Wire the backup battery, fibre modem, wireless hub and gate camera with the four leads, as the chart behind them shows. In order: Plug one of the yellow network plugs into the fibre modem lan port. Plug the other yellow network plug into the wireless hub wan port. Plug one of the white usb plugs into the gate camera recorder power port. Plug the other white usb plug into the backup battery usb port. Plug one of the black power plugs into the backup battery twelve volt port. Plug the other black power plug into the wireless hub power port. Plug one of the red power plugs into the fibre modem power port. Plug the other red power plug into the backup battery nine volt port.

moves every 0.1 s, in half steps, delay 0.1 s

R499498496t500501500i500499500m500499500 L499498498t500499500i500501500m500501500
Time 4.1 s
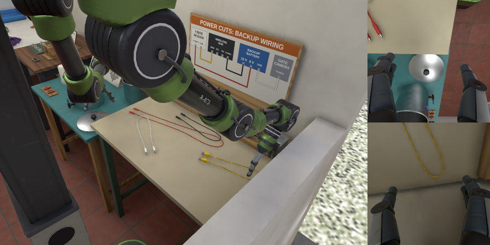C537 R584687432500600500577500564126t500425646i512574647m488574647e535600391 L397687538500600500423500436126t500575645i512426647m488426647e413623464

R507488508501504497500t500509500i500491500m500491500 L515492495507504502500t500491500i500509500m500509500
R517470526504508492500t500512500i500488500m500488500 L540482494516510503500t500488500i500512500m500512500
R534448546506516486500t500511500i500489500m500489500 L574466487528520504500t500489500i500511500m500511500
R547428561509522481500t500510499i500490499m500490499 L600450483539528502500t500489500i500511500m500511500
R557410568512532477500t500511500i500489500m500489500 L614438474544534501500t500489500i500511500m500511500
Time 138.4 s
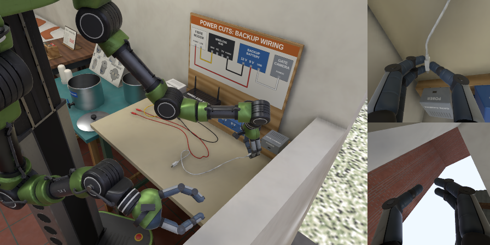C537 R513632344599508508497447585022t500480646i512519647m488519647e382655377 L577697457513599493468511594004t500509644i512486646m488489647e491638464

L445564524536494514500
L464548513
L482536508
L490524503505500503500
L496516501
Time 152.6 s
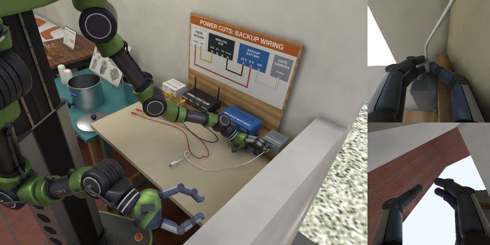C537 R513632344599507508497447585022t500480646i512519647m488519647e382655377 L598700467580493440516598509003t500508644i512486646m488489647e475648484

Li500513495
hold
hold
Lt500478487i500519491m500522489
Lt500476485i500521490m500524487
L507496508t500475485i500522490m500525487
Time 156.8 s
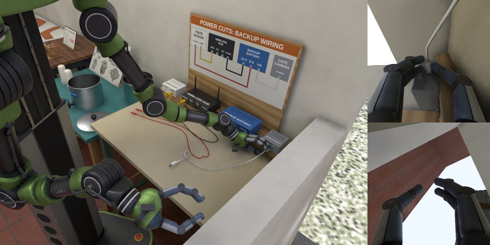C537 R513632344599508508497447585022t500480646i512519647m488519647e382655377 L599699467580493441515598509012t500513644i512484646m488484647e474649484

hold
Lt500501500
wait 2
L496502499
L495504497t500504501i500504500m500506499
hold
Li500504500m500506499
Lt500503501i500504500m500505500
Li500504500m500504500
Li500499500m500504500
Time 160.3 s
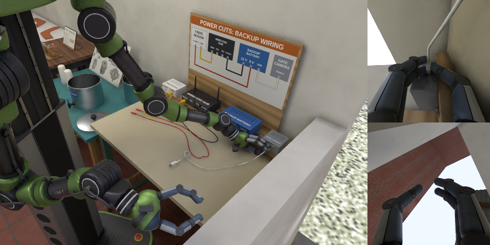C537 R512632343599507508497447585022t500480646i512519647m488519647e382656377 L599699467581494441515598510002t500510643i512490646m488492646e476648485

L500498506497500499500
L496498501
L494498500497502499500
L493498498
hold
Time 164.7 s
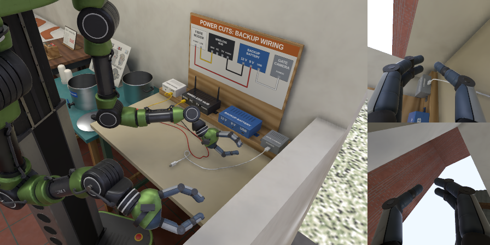C537 R513632344599508508497447585022t500480646i512519647m488519647e382656377 L556681446590510457474591467020t500520645i512482647m488482647e424658477

L367530458468470552500
L361524471471468553500
L356522483471468553500
L355518494473466555500
L354514502476468556500
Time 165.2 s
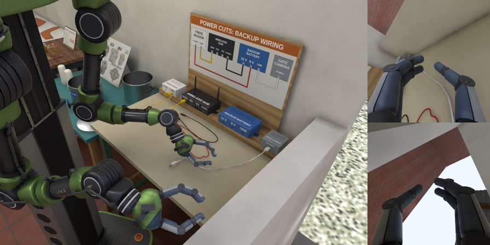C537 R513632344599507508497447585022t500480646i512519647m488519647e383656377 L528687440589537473454567442020t500520645i512482647m488482647e402652484

L354512511476468556500
L358508516478470555500
L381506515482476548500
L409502512487482538500
L444502507493490523500
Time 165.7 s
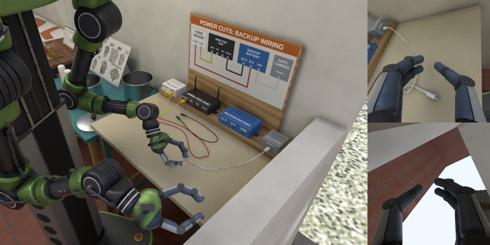C537 R513632344599507508497447585022t500480646i512519647m488519647e382656377 L501690442575564482448540424020t500520645i512482647m488482647e386644492

hold
hold
hold
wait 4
L501500502
hold
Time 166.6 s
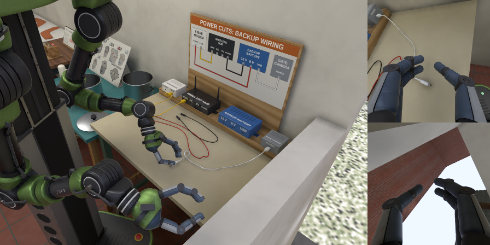C537 R513632344599508508497447585022t500480646i512519647m488519647e383656377 L498690443572567482448536423020t500520645i512482647m488482647e385643492

hold
L500500500
hold
hold
B503500503
B511498515
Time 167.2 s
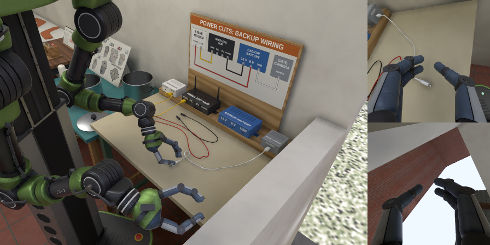C537 R513632344599507509496447585022t500480646i512519647m488519647e383656377 L498690443572567483448536422020t500520645i512482647m488482647e385643492

B522496531
B533495545
B542495556
B548494564
B551494567
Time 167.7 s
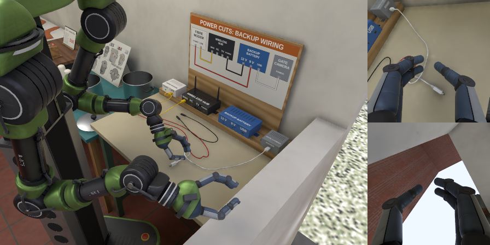C537 R545632359596507526481447583022t500480646i512519647m488519647e411656368 L512690453574567496463536414020t500520645i512482647m488482647e392643481

B550494567
B545494562
B538495553
B530496541
B519497527
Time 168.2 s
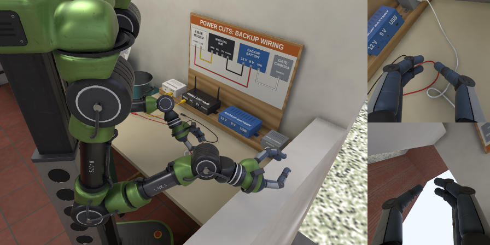C537 R581633386588508547463447577022t500480646i512519647m488519647e445655363 L527690470573567513483536408020t500520645i512482647m488482647e402643470

B508499511
hold
hold
hold
hold
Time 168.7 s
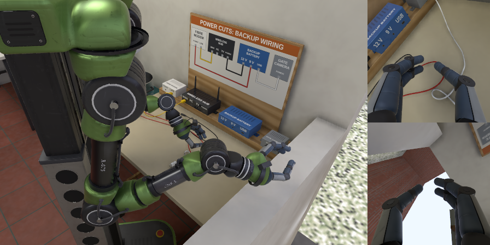C537 R580632387587507548462447576022t500480646i512519647m488519647e448655364 L526690471573567513484536408020t500520645i512482647m488482647e403643470

hold
hold
hold
hold
L480492496492492509500
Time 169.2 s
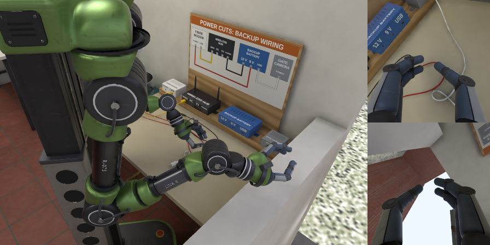C537 R581632387587507548462447576022t500480646i512519647m488519647e449656364 L527690471573567513484536408020t500520645i512482647m488482647e404643470

L462486493485484517500
L444482488477472526500
L436482485470464532500
L436486483468458537500
L438492482467456540500
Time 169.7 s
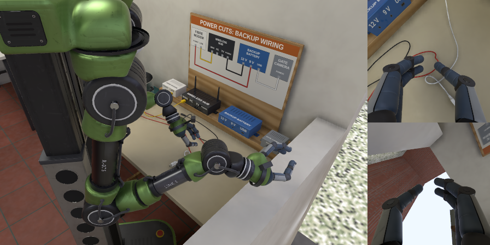C537 R581632387587507548462447576022t500480646i512519647m488519647e449656364 L516688469557581514497519402020t500520645i512482647m488482647e399640471

L443500480467454540500
L449506478468454539500
L455512477468452539500
L458516473471452541500
L462522472471450541500
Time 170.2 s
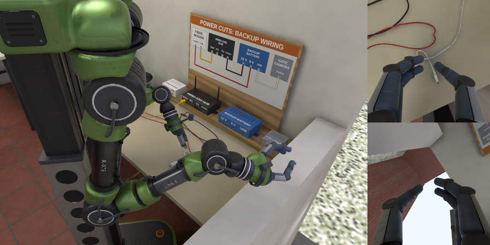C537 R581632387587508548462447576022t500480646i512519647m488519647e449656364 L505689464528596508528500404020t500520645i512482647m488482647e399640474

L466528471473450542500
L468536472473450542500
L470540472477452541500
L476538476481458533500
L482532483487468525500
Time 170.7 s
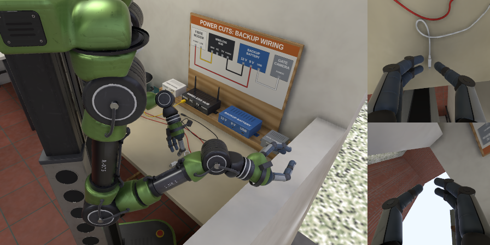C537 R581632387587508548462447576022t500480646i512519647m488519647e449656364 L498697458498600494561497421020t500520645i512482647m488482647e402642477

L488522489491480518500
hold
L497504499499496503500
L500500500
hold
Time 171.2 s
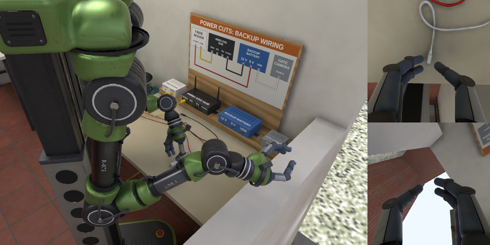C537 R581632387587508548462447576022t500480646i512519647m488519647e449656364 L497699457493599491566498425020t500520645i512482647m488482647e403643477

hold
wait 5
L499514498498506501500
L501528496498512501500
L503536497500512500500
L501534497
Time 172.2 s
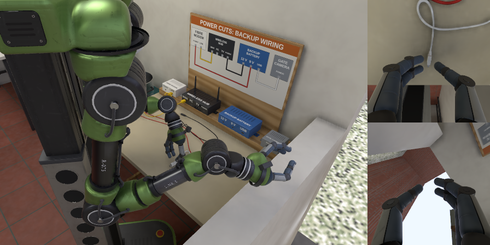C537 R581632387587508548462447576022t500480646i512519647m488519647e449656364 L497703456492599491562498422020t500520645i512482647m488482647e404644477

L500530500
L498526501
L500522500
L500518500
L500514500
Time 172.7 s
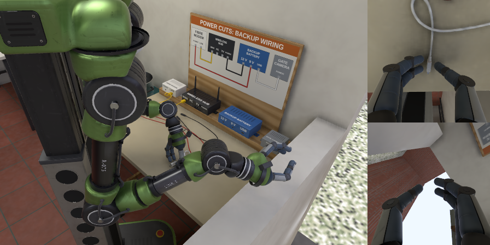C537 R581632387587508548462447576022t500480646i512519647m488519647e449656364 L497708456492599492561498421020t500520645i512482647m488482647e405644477

L500510500
hold
L498506501
hold
Lt500496500i500503501m500505500
Lt500495500i500504501
Lm500505500
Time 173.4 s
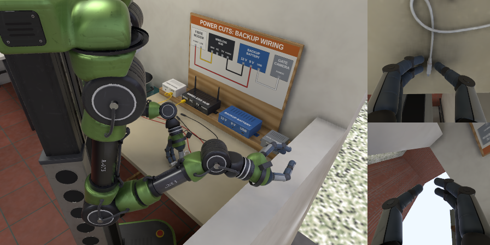C537 R581632387587507548462447576022t500480646i512519647m488519647e449655364 L497709456493599492562498421018t500518645i512483646m488484647e405644477

Lt500495500i500504500m500506500
Lt500495500i500505500m500506500
Lt500495500i500505500m500506500
Lt500501500m500501499
Lt500501500i500504500m500500499
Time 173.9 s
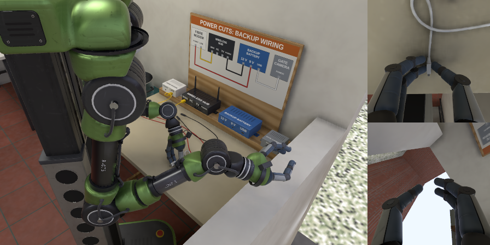C537 R581632387587507548462447576022t500480646i512519647m488519647e449656364 L497709457493599492562498421007t500512646i512487646m488490648e405644477

Li500504500
hold
Li500504501
hold
Li500504501
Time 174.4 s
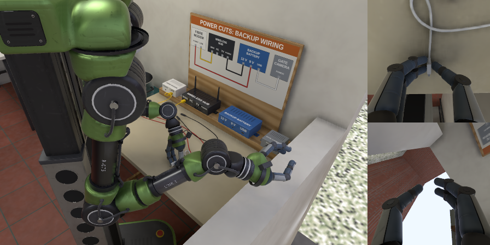C537 R581632387587507548462447576022t500480646i512519647m488519647e449656364 L497709457493599492562498421007t500514646i512490647m488489647e405644477

L499506498i500505500
Li500506500
Lt500495498i500503499m500503499
Lt500491497i500504498m500506498
Lt500488495i500506497m500509497
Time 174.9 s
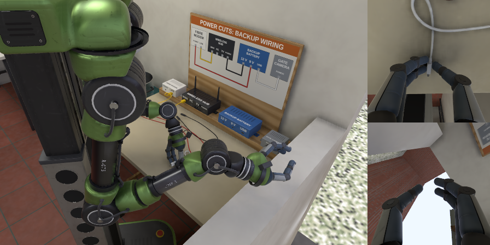C537 R581632387587507548462447576022t500480646i512519647m488519647e449656364 L497709457493599492562498421005t500513645i512491646m488490647e405644477

Li500508497
hold
hold
L499498498t500485493i500512495m500512494
L499490498t500483491i500514494m500514493
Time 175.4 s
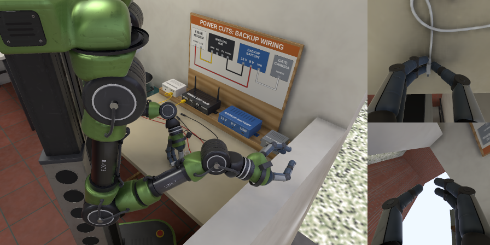C537 R581632387587507548462447576022t500480646i512519647m488519647e449656364 L497709456493599492562498421003t500511645i512491646m488490647e405644477

L499484498
L500476500t500485493i500512495m500512495
L498472501t500489495i500510496m500510496
L498468501
L498466501
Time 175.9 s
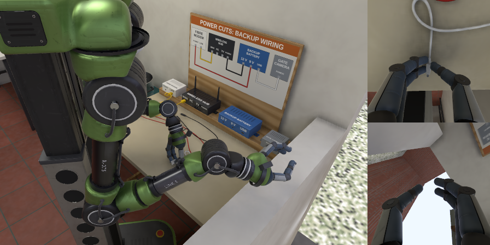C537 R581632387587507548462447576022t500480646i512519647m488519647e449656364 L497704456492599492562498421003t500511644i512491646m488490647e405644477

L500462500501504502500
L504462499507520502500
L508462499513538502500
L515464500521554502500
L521464502528566502500
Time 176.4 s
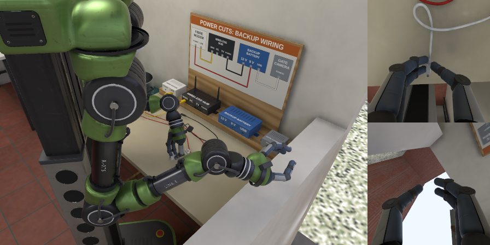C537 R581632387587507548462447576022t500480646i512519647m488519647e449656364 L498698456491600497551502414003t500511644i512491646m488490647e409646479

L525466500534570500500
L530468501535570499500
L534470502538570494500
L537472505539570492500
L540476506541568489500
